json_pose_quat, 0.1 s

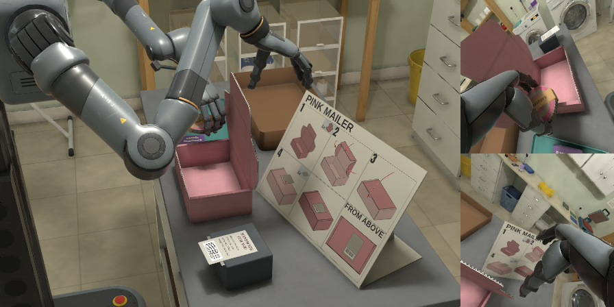R 571 -191 374, -1 -1 -100, 100 0 -1, 96, tips 17 -13 122, 29 106 123, 6 107 125, -18 107 121. L 435 63 137, -1 0 -100, -40 92 0, 82, tips 18 2 124, 28 -96 125, 6 -98 124, -17 -91 121. Base. Camera 176 -1414 1044, 19 81 -56, 97 -23 -1
{"right": {"position": [0.571, -0.191, 0.374], "rotation": [0.001, 0.708, 0.706, -0.005], "gripper": 0.096, "thumb": [0.017, -0.013, 0.122], "index": [0.029, 0.106, 0.123], "middle": [0.006, 0.107, 0.125], "ring": [-0.018, 0.107, 0.121]}, "left": {"position": [0.435, 0.063, 0.137], "rotation": [0.003, 0.202, -0.979, 0.000], "gripper": 0.082, "thumb": [0.018, 0.002, 0.124], "index": [0.028, -0.096, 0.125], "middle": [0.006, -0.098, 0.124], "ring": [-0.017, -0.091, 0.121]}, "base": [0.000, 0.000, 0.000]}

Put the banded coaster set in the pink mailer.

{"right": {"position": [0.571, -0.191, 0.373]}, "left": {"position": [0.433, 0.015, 0.138], "rotation": [0.001, 0.228, -0.974, 0.006], "gripper": 0.068, "thumb": [0.019, -0.014, 0.124], "index": [0.027, -0.086, 0.126], "middle": [0.006, -0.092, 0.124]}}
